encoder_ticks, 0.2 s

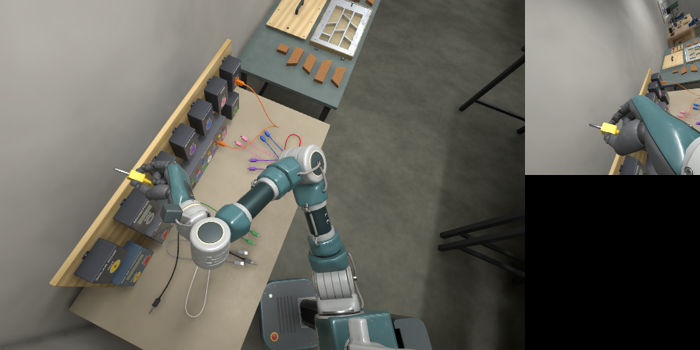R joints 156 57 -120 104 -129 104 -28, 525 -402 677, 90 -27 -33, -29 -96 0, 2, tips 15 35 124, 16 60 125, 7 45 63, -10 43 56, -22 42 50. Torso joints 781. Base. Camera 331 -169 1211, -11 -39 -91, -99 9 9
3828,2695,684,3233,576,3233,1726,2,15,35,124,16,60,125,7,45,63,-10,43,56,-22,42,50,781,0,0,2048

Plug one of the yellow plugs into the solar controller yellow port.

3828,2695,685,3233,576,3234,1725,0,20,73,105,24,23,102,7,45,63,-11,43,56,-22,42,50,781,0,0,2048
